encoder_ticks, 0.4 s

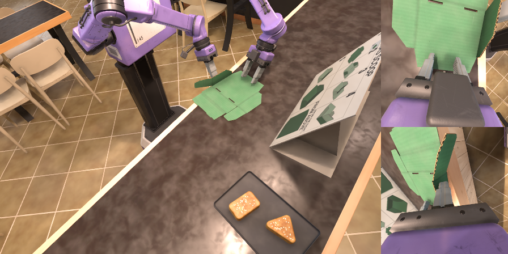R joints 127 0 56 105 -68 -72 43, 466 30 44, 46 -10 -88, -86 20 -47, 0. L joints 114 20 35 68 8 -72 -77, 589 118 20, -13 -48 -87, -97 26 0, 50. Torso joints 713. Base. Camera 948 -538 647, -49 38 -78, 74 65 -15
3492,2051,2689,3248,1280,1230,2537,0,3344,2274,2449,2820,2135,1234,1170,50,713,0,0,2048

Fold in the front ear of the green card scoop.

3507,2194,2639,3394,1229,1289,2510,0,3332,2270,2449,2817,2132,1241,1164,50,712,0,0,2048
